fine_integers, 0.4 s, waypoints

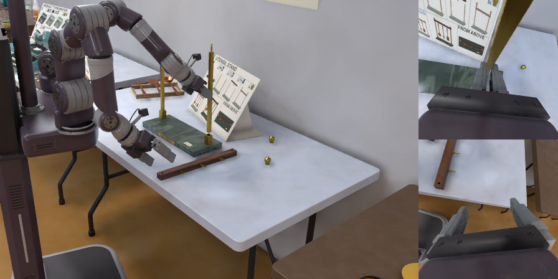R 279 -374 935, 71 -2 -71, 42 -79 44, 94. L 584 -56 1006, 72 19 -67, 25 -97 0, 13. Base. Camera -148 -1621 1622, 39 82 -42, 91 -42 3
27908,-37372,93504,25461,8502,10436,9400,58368,-5592,100566,-27547,-3494,-12331,1310,0,0,0

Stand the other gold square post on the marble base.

27885,-37381,93506,25443,8504,10436,9400,58479,-5501,99703,-27498,-3601,-12295,10,8,-14,1
